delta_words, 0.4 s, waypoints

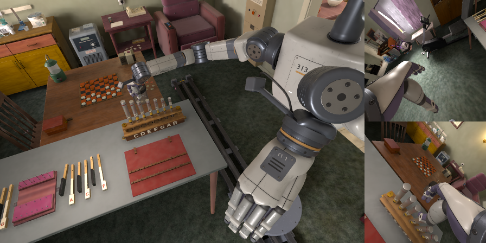R -316 733 868, -1 100 -1, -65 0 76, 35, tips 15 22 124, 23 72 125, 6 72 125, -10 41 66, -21 39 60. L 91 400 161, 0 100 0, 74 0 67, 96, tips 15 12 123, 21 -106 124, 4 -106 125, -13 -107 122, -28 -104 102. Base. Camera 1816, -7 74 67, 100 10 0

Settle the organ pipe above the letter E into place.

R down 40 tipaway 0t500500500i500500500m500500500r500500499l500500500 L down 1 B500500500
